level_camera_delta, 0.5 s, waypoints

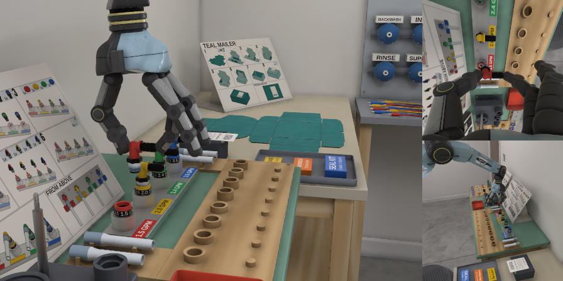R -113 222 776, 8 100 -2, 97 -8 -22, 43, tips 0 -34 176, 30 95 176, 0 32 178, -30 96 176. Camera 375, 0 28 96, 100 0 0

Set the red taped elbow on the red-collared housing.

R481541481500500501485t500513497i500500500m500482495r500500499
